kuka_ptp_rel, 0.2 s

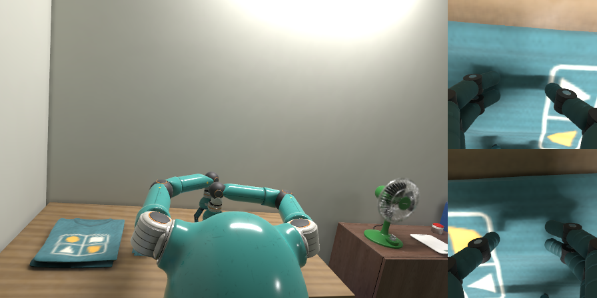R joints 113 44 -70 108 88 -93 -2, 457 -18 41, 5 0 -100, 0 100 0, 51, tips 0 -34 145, 12 33 147, -12 33 147. L joints 119 27 -74 59 -86 94 -33, 587 -21 40, -7 0 -100, -1 -100 0, 50, tips 0 34 146, 12 -33 147, -12 -33 147. Torso joints 356. Base. Camera -677 250 669, 96 -23 -18, -21 -97 14

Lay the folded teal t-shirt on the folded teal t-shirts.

R: PTP_REL {A1 -0.62, A2 -0.33, A3 -0.45, A4 -0.23, A5 -0.83, A6 0.50, A7 -0.08}
R: GRIP(51.2)
L: PTP_REL {A1 -0.65, A2 0.09, A3 -0.25, A4 0.36, A5 -0.32, A6 -0.62, A7 0.06}
